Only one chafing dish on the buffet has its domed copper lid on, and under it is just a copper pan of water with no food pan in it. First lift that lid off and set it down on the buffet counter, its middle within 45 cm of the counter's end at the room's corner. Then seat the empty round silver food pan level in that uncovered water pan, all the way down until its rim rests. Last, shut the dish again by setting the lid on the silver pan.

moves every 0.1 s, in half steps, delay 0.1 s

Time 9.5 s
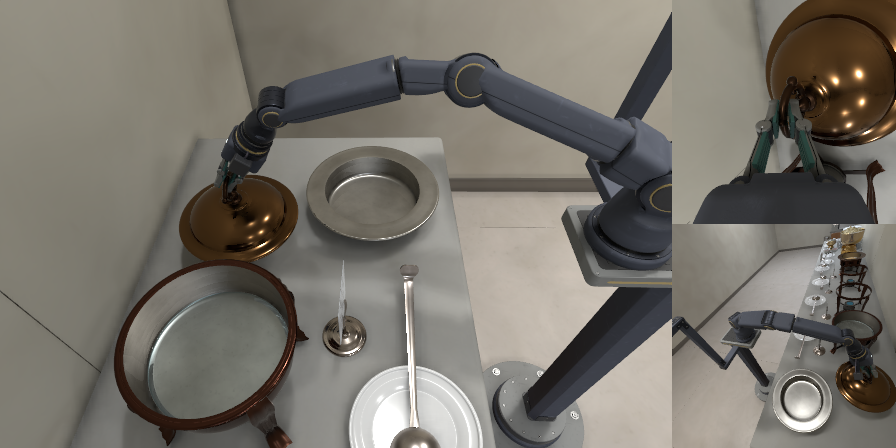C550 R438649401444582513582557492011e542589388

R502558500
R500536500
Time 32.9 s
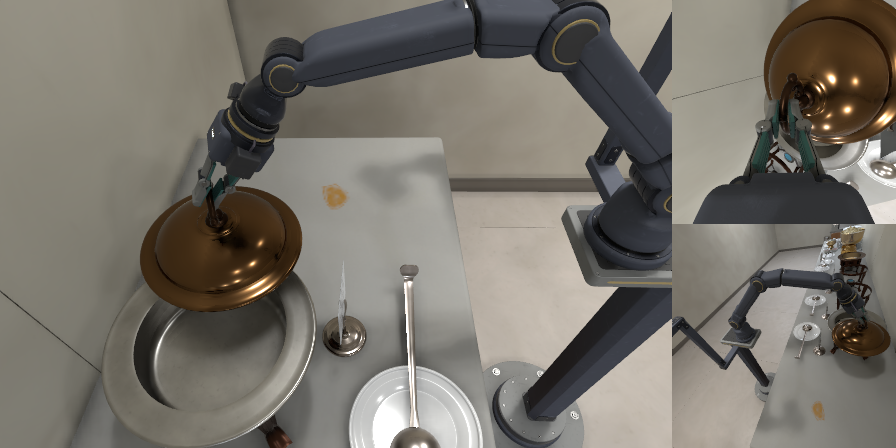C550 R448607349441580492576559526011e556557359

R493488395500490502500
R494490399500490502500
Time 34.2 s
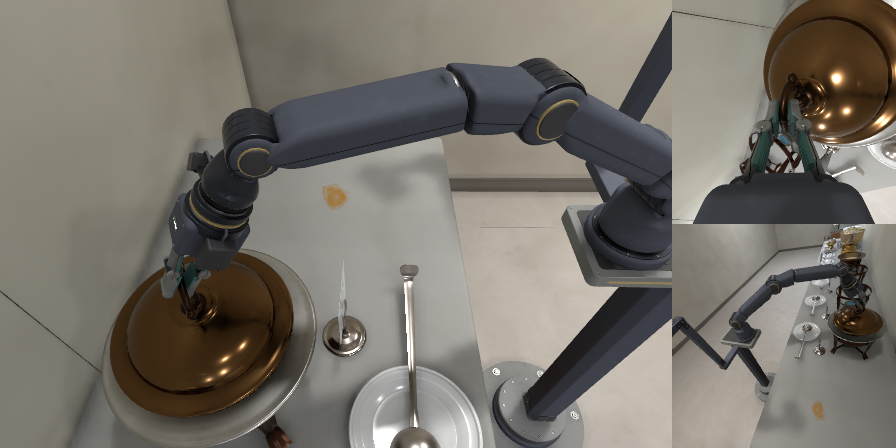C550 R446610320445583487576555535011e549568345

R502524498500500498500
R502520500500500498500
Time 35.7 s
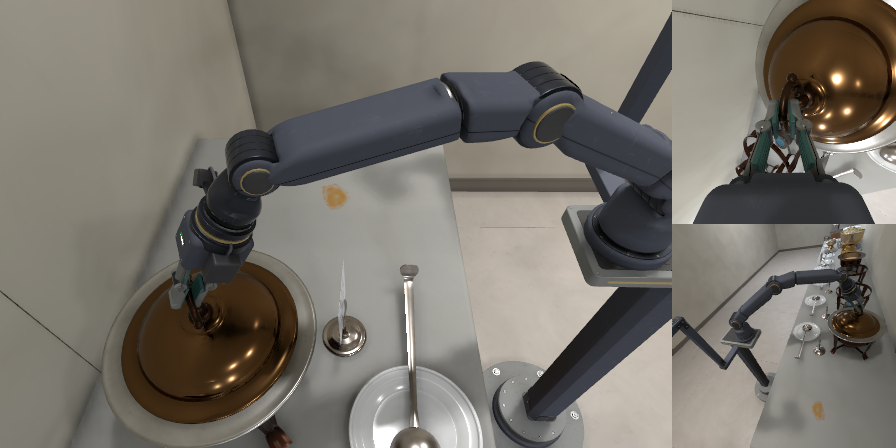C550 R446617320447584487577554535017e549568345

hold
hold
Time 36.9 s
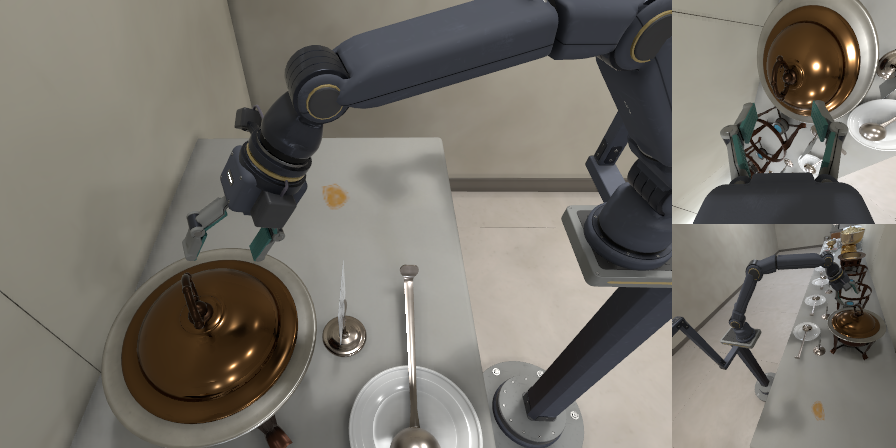C550 R466596324446583487576554535070e570546351

R519486506
R508494501
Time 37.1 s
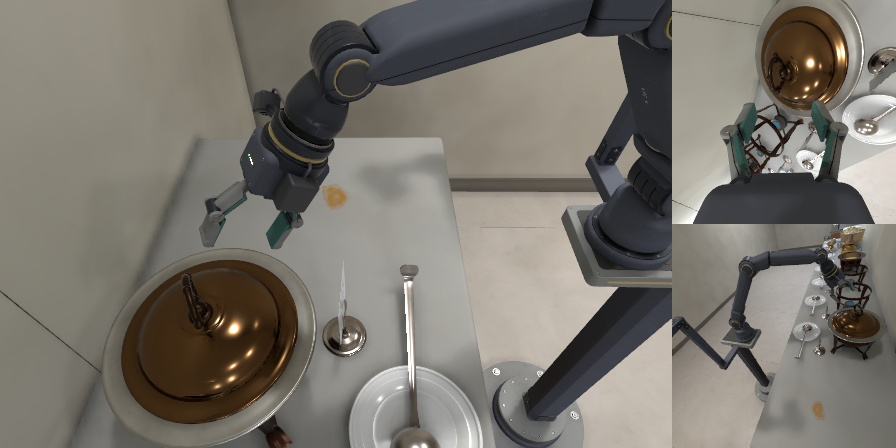C550 R470594325447584487576554535070e573544351

hold
R500500500
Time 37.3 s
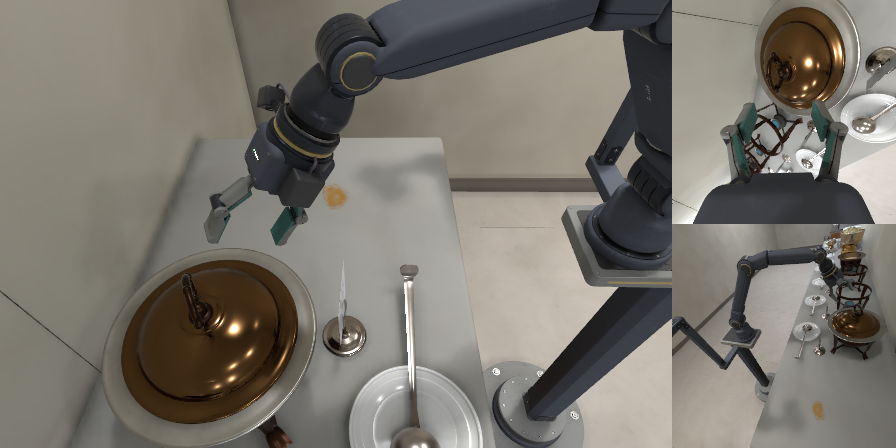C550 R470593325447584487577554535070e573544351

hold
hold
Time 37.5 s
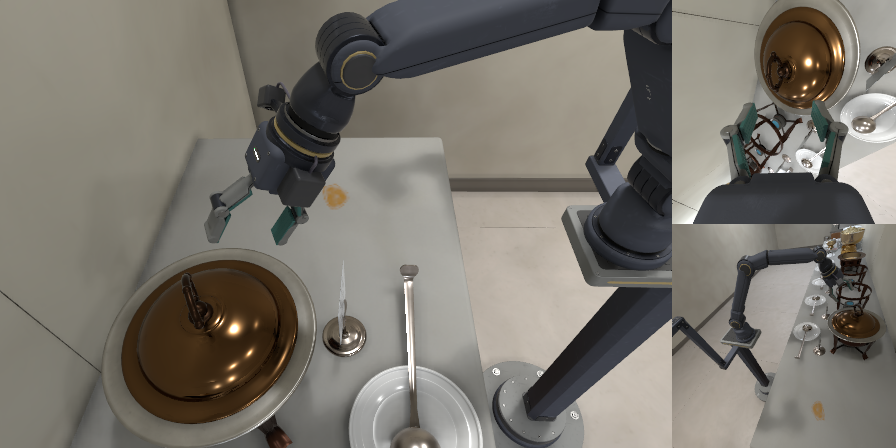C550 R470593325447584487577554535070e573544351

hold
hold
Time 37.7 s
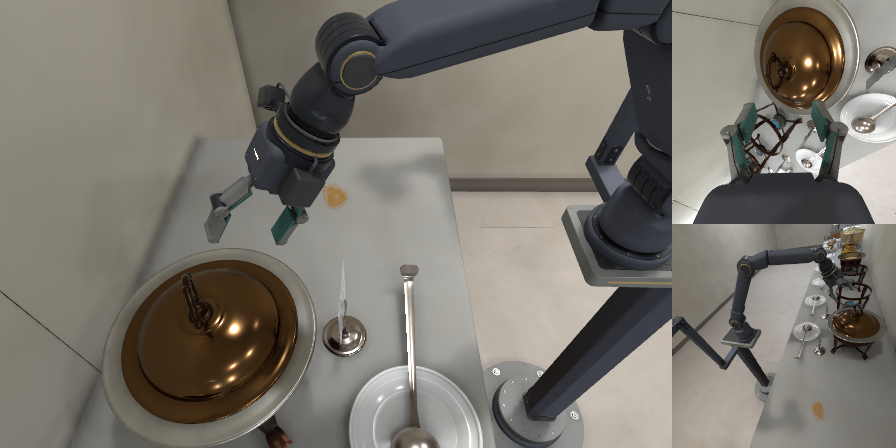C550 R470593326447584487577554535070e573544351

hold
hold
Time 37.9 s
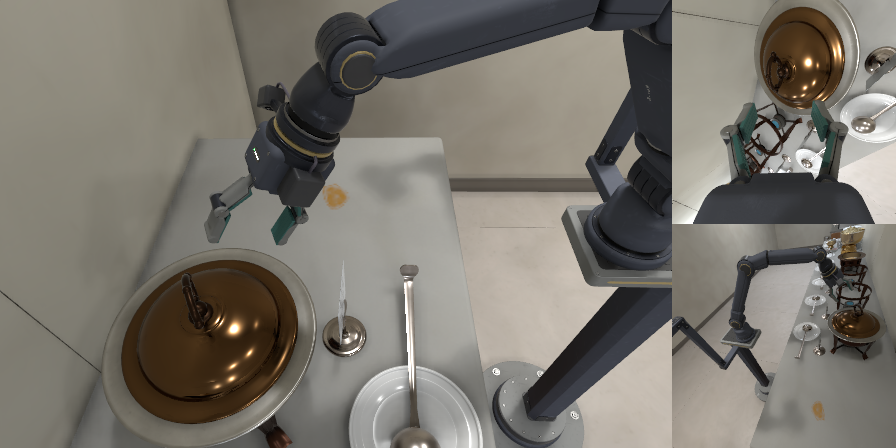C550 R470593326447584487577554535070e573544351

hold
hold
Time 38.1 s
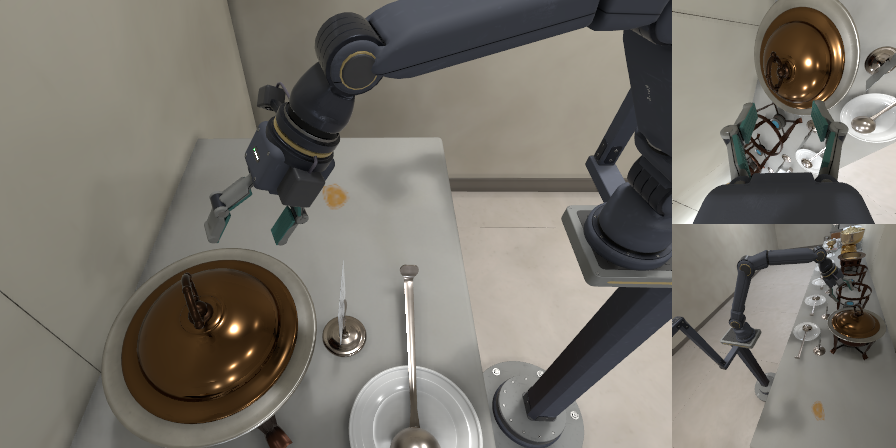C550 R470593326447584487577554535070e573544351

done
